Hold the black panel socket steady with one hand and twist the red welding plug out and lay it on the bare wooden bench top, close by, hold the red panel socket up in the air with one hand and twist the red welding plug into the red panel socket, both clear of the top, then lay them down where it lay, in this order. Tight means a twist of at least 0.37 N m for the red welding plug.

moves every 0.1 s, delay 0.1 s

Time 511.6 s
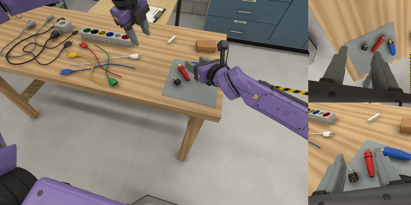C555 R539613378467540586593499536049e615591270 L491589379521595522569470565042e416539312

hold
hold
hold
hold
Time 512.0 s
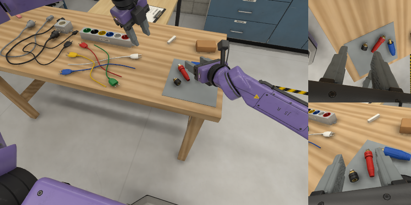C555 R539613378468540586593499536052e615591270 L491589379521595522569470565042e416539312

hold
hold
hold
hold
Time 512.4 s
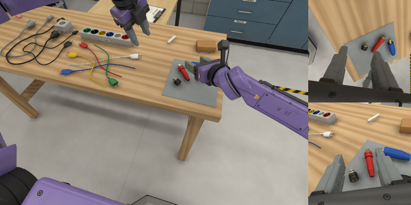C555 R539613378468540586593499536052e615591270 L491589379521595522569470565042e416539312

hold
hold
hold
hold
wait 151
done
